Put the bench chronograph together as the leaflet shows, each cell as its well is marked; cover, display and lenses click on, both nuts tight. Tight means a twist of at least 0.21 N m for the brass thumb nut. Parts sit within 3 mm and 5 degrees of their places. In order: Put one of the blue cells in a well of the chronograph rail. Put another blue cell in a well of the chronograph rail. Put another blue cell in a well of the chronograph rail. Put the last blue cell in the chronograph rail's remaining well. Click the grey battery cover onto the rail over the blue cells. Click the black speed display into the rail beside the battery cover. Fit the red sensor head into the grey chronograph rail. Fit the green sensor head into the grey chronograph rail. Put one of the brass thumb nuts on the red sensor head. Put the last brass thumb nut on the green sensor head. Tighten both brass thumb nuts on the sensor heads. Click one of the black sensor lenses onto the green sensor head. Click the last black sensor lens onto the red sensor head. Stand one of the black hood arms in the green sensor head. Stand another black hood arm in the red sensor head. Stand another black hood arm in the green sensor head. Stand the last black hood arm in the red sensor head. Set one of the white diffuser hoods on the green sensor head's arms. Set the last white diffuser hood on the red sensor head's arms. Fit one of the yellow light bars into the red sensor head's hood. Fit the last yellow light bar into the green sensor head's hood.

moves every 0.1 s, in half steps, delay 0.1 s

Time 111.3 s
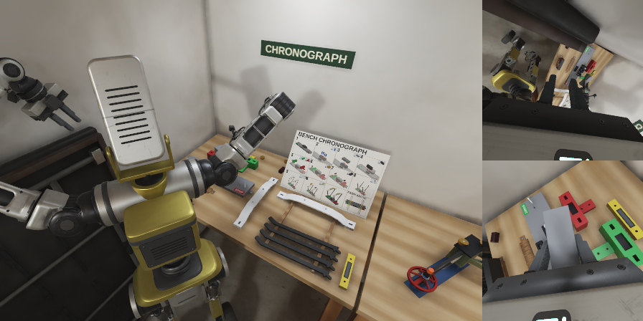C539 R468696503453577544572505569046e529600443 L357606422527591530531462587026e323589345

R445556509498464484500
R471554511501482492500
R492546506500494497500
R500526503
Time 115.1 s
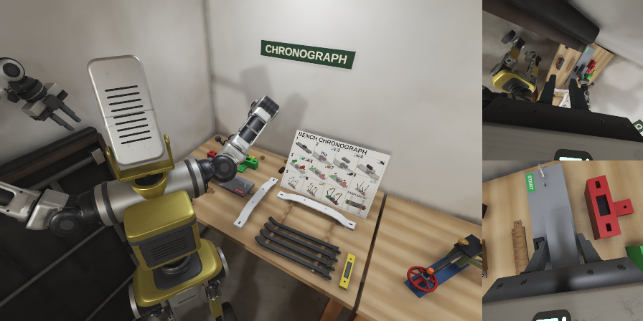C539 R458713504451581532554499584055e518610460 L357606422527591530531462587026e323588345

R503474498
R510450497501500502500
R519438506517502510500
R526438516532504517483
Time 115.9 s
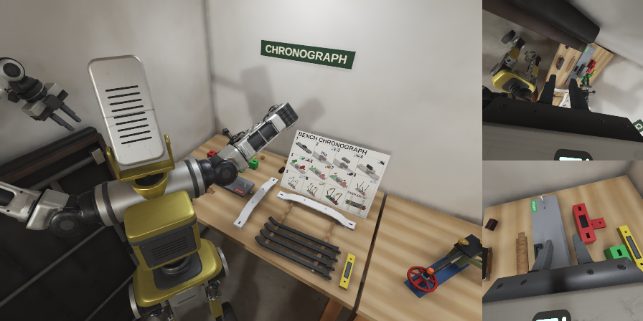C539 R464698507444568547558492581038e534612445 L358606422527591530531462587026e323589345

R520488515508508514500
R520488515506508513500
R520490515506508513500
R517490517504508517500
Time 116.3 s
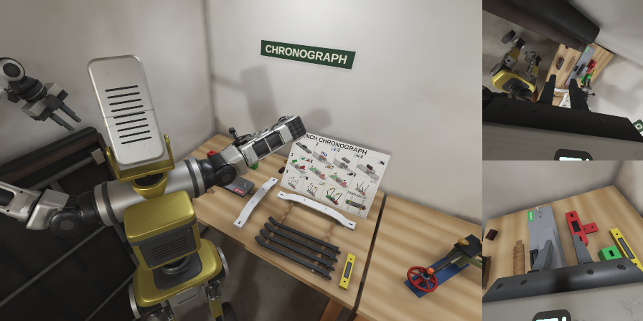C539 R469696511440559554563494577038e541620438 L357606422527591530531462587026e323589345

R512492523499508523500
R508496529494508529500
R507498534493508532500e504542499
R501496536492506533500
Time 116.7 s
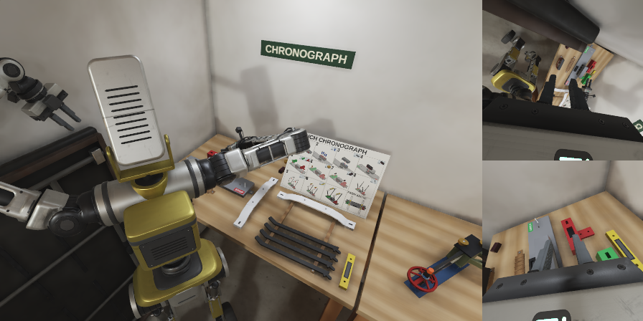C539 R472694515434549557568505573038e545631434 L357606422527591530531462587026e323589345

R476498525484500526500
R448498513478496518500
R434502508473492514500
R432500497474490509500
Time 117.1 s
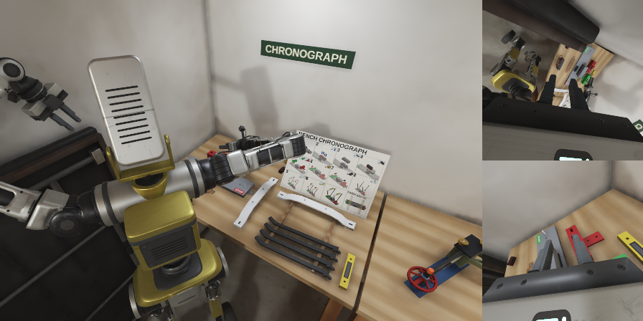C539 R466694520426542552565527571038e543638439 L357606422527591530531462587026e323589345

R433500482478490501500
R431496473482490496500
R427494466481488491500
R415492450481486487500
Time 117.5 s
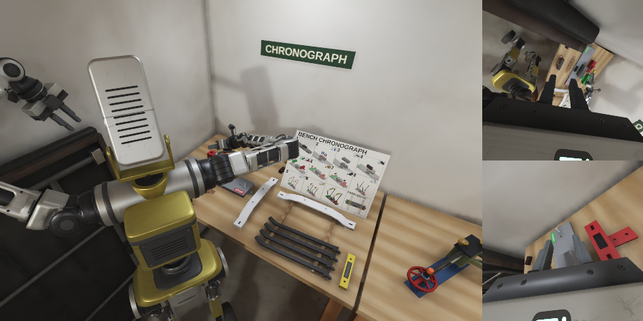C539 R451693518421548539559540570038e539645444 L357606422527591530531462587026e323589345

R408492436479484481500
R407490424479482478500
R412492415481482474500
R419492408482482471500
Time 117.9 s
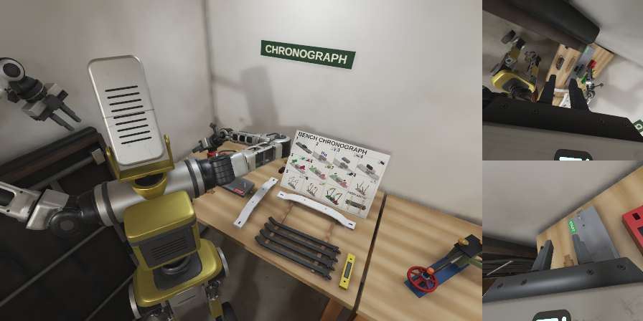C539 R432692504425562521555543571038e532648453 L357606422527591530531462587026e323589345

R425494401484482470500
R433498396487480468500
R439500391487478465500
R449504387489478461500
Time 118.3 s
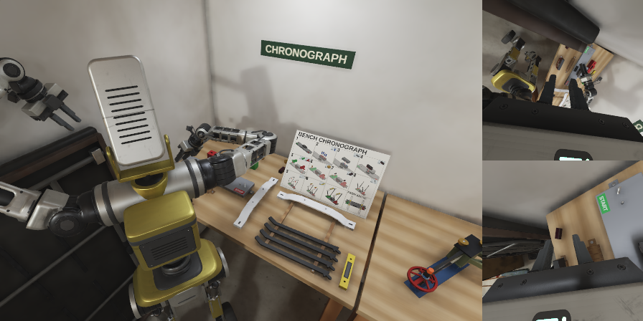C539 R415690483439579503554539574038e519651464 L357606422527591530531462587026e323589345

R461512383493476459500
R482524382495474452500
R510538397502476447500e395488528
R552554438512486447500
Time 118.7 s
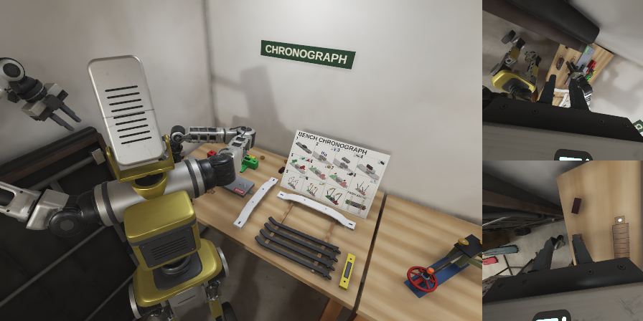C539 R407693458468594490551526582038e495651474 L357606422527591530531462587026e323589345

R579560480516496457500
R573548507514506475500
R551532513510510490500
R523516508
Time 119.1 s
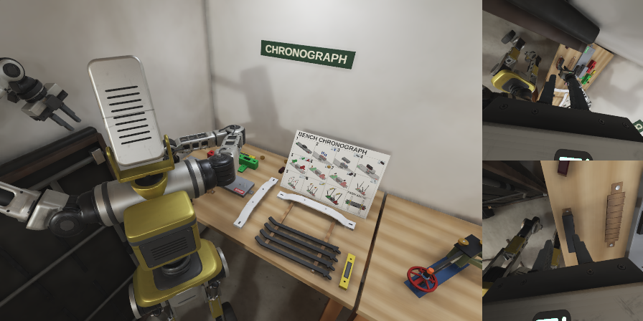C539 R420704451498600498552502585038e489650476 L357606422527591530531462587026e323589345

hold
hold
R500500500
R500506500
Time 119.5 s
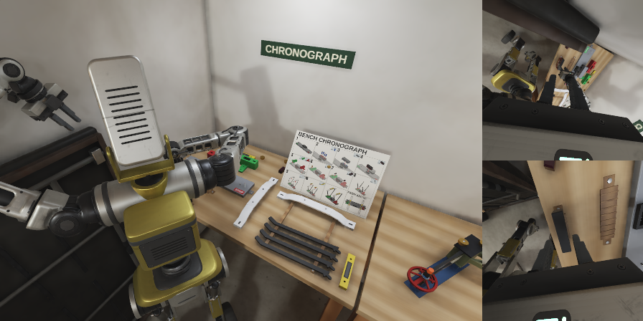C539 R423706452500600500554500584038e491651475 L357606422527591530531462587026e323589345

R500522500
R500538500
R500546500
R500546500
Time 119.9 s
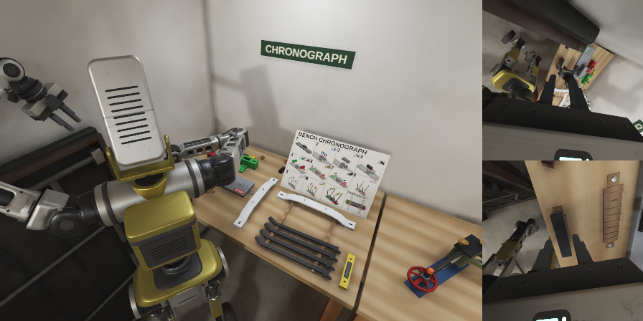C539 R423712452500600500554500584038e491653475 L357606422527591530531462587026e323589345

R498542501
R500534500499500498500
R500520500
R500506500500500500462
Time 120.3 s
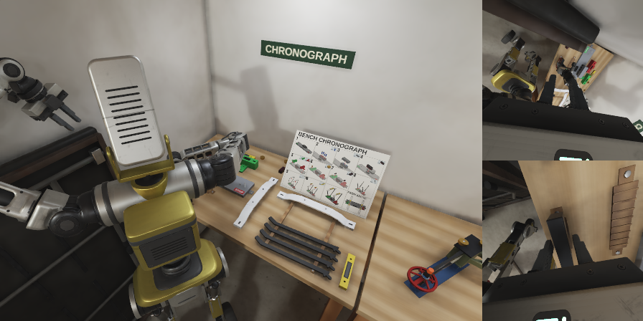C539 R423720452501600500554500584038e491657474 L357606422527591530531462587026e323589345

hold
hold
hold
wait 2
R500472500
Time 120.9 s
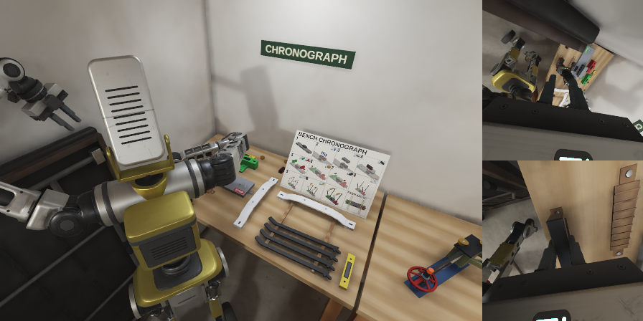C539 R423721452500600500554500584023e491658474 L357606422527591530531462587026e323589345

R503448505
R517448524
R535464549
R552478573
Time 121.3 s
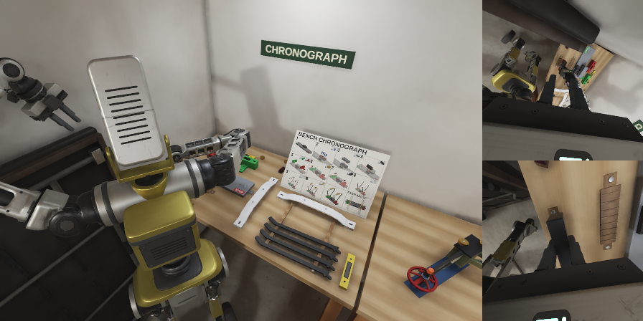C539 R425712455500600500554500584023e493654474 L357606422527591530531462587026e323589345

R563490588
R567496594e573476475
R569498593e563474475
R567500590
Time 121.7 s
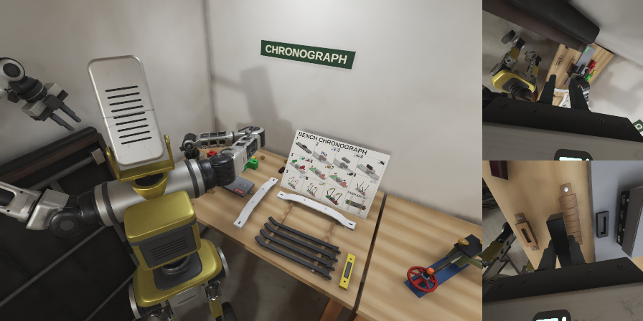C539 R439710474500600500554500584023e509648470 L357606422527591530531462587026e323589345

R559502583
R543510560
R527516535
R510512515
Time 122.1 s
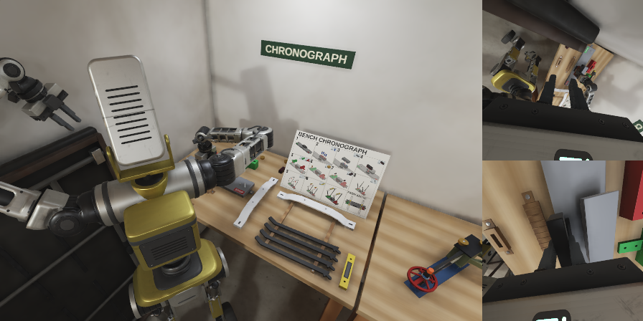C539 R450711490500600499554500584023e517646466 L357606422527591530531462587026e323589345

R503504505
hold
hold
R500502500489500515500
R501506502482500530500
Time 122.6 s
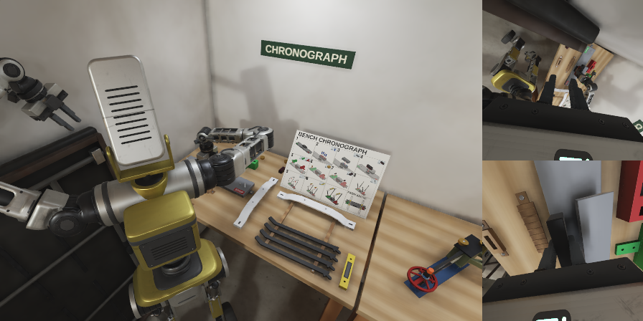C539 R451712491500600500554500584023e518646465 L357606422527591530531462587026e323589345

R504508502487500524500
R501506502
R501504502
R504504499500500497500
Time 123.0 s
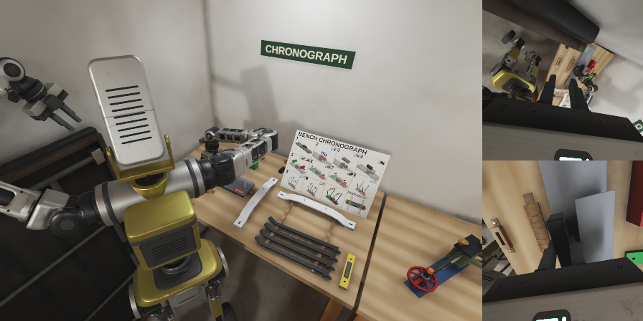C539 R452714491486599491553515584023e522647462 L358606422527591530531462587026e323589345

R502506496508500487500
R497506495513500476500
R495510496511502477500
R496514498508500487500
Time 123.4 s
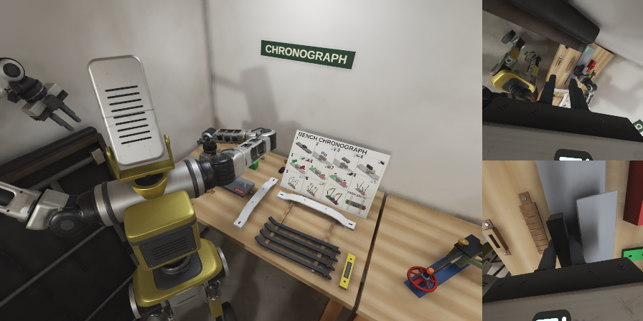C539 R451715491494600496554506584023e519647464 L357606422527591530531462587026e323589345

hold
hold
hold
R500514500
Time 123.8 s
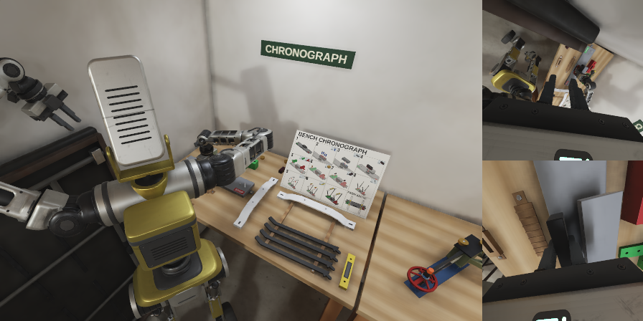C539 R451716491500600500554500584023e517648466 L357606422527591530531462587026e323589345

R500522500
R498532501
R498538501
R500540500
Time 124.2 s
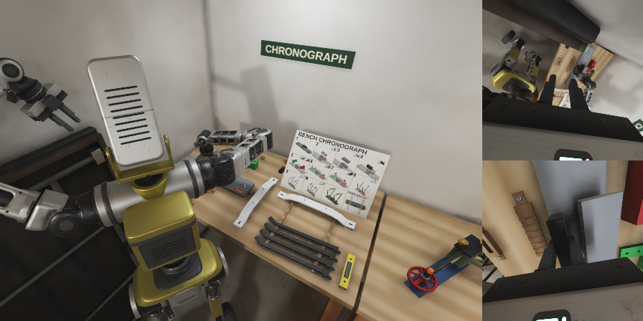C539 R451716491500600500554500584023e517648466 L357606422527591531531462587026e323588345

R500536500
R500522500
R502508499
R499502498
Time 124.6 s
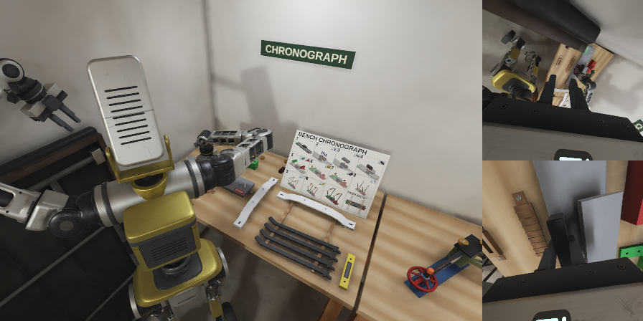C539 R451716491500600500554500584023e517648466 L357606422527591530531462587026e323589345

R499498498
hold
hold
R499498498497500500510
R499498498498500501509
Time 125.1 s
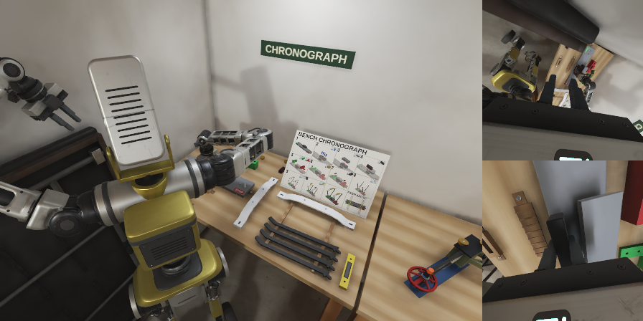C539 R451716491500600500554500584023e517648466 L357606422527591530531462587026e323589345

R500498500
hold
R500496500
R500476500
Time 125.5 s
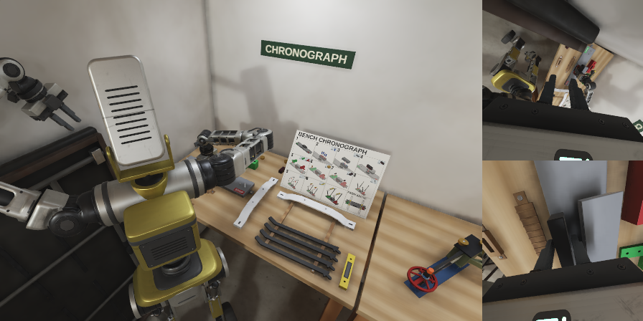C539 R451716491500600500554501584033e517648465 L357606422527591530531462587026e323589345

R501454502
R503442515
R506444533499502498526
R512452565
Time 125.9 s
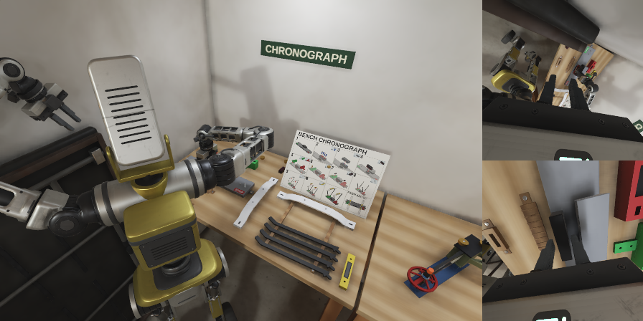C539 R451707492500600500554501584032e518646465 L357606422527591530531462587026e323589345

R516464594e479480515
R518484608
R518504612
R518526605503502500500
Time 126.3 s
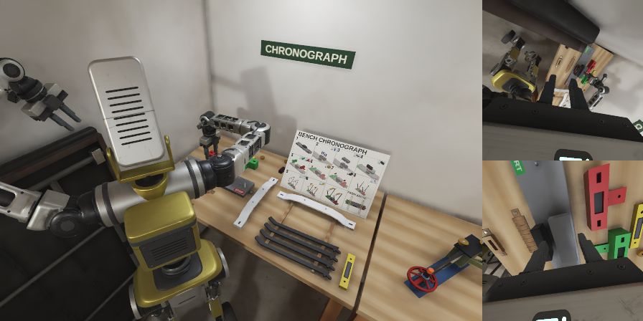C539 R454700510500600499555501584058e513642469 L357606422527591530531462587026e323589345

R517544593
R513548570
R508540546502500499500
R505524524
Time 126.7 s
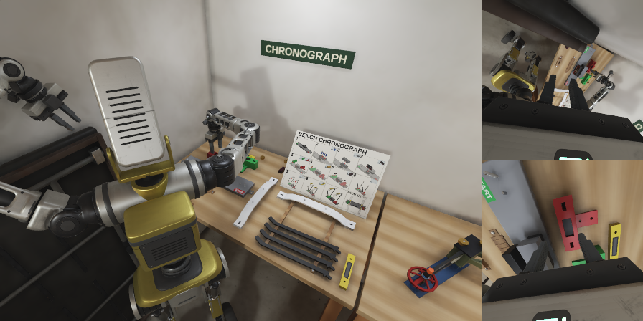C539 R458707529500600499556501583058e502645473 L357606422527591530531462587026e323589345

hold
hold
hold
R499520498
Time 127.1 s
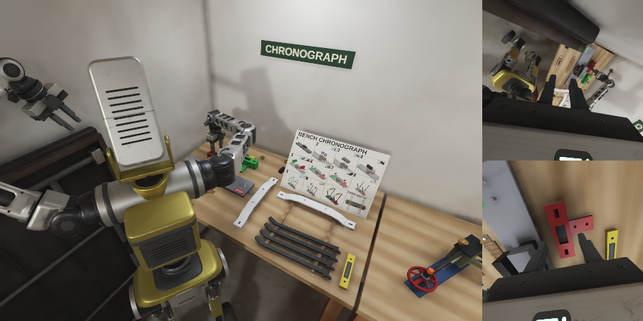C539 R458710532500600500556500583058e499647474 L357606422527591530531462587026e323589345

R499538498
R499548498
R502548499
R500546500
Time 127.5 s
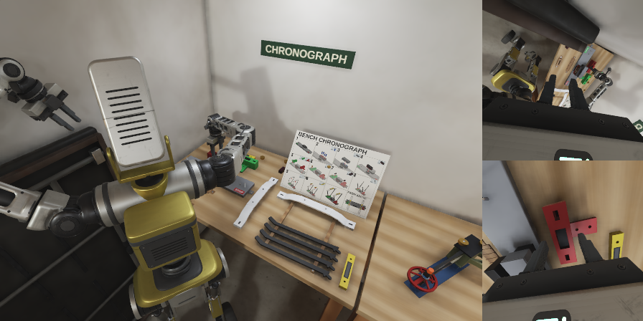C539 R458716532500600500556500583058e498649474 L357606422527591530531462587026e323589345

R500538500
R500522500
R500508500500500500460
R500500500500500500460
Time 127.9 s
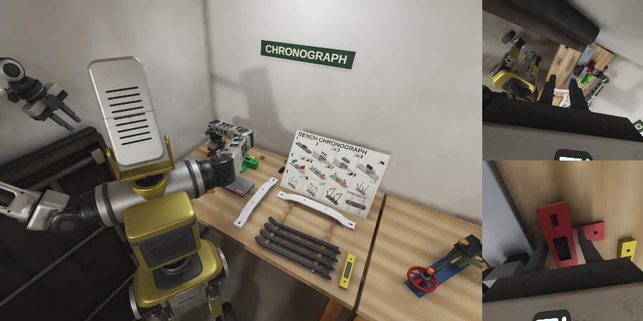C539 R458724532500600500556500583058e497653474 L357606422527591530531462587026e323589345

R500498500500500500460
R500498500500500500490
R500498500500500500490
R500498500500500500490
hold
hold
R500500500
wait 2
R500470500
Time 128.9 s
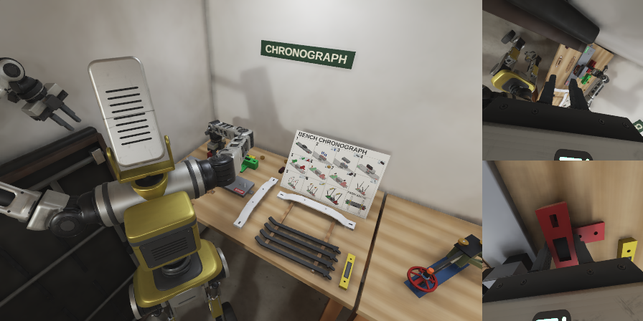C539 R458724532500600500556500583039e497653474 L357606422527591530531462587026e323589345

R503440500500498500500
R519418506501486502500
R538410512500470500500
R557402511500458500500
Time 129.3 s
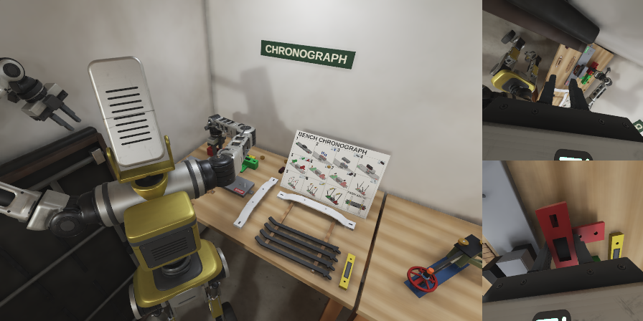C539 R460714533500600500552500586039e500648474 L357606422527591530531462587026e323589345

R569402500500450500500
R579406483500446500500
R582414466499446498500
R581430445499448498500
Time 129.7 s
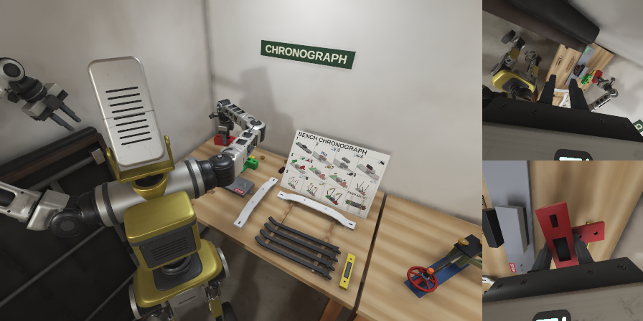C539 R474693532500600500519500598039e511640470 L357606422527591530531462587026e323589345

R576448424500446500500
R566472406500446500500
R554494393497446500500
R533522388497446500500
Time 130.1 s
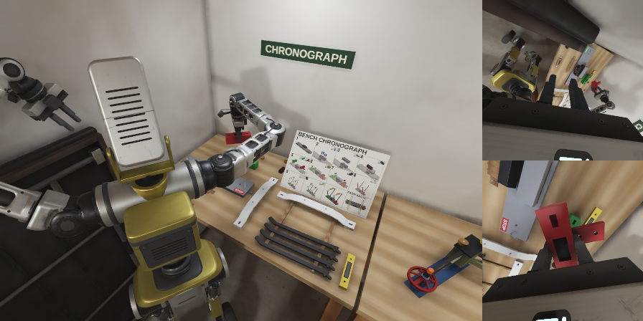C539 R491681517500600501478499598039e530637457 L357606422527591530531462587026e323589345

R513546387497446500500
R492566395497448500500
R474578408498448501500
R458586427498448501500
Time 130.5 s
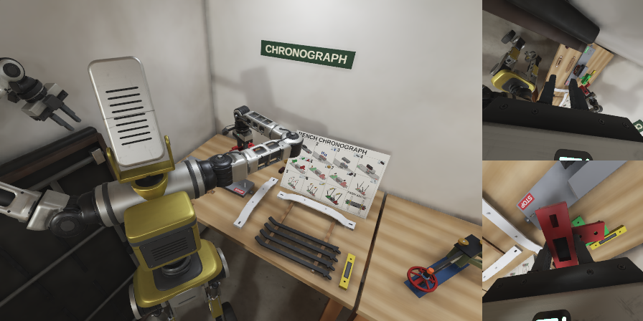C539 R495689493501600501442500581039e543638440 L357606422527591530531462587026e323589345

R452584443500452500500
R462570463500466500500
R476550483498482501500
R494536487495492496500
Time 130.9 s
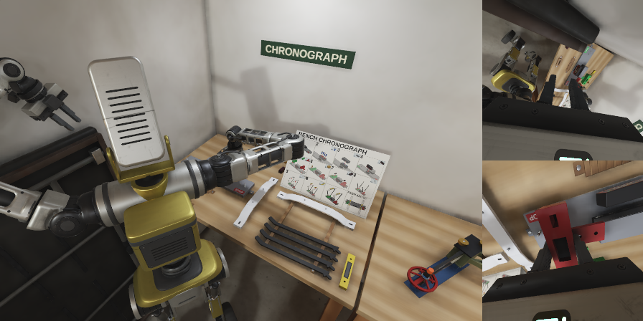C539 R485706482499600503418498557040e544639438 L357606422527591530531462587026e323589345

R500530490
hold
hold
R499534488485496489500
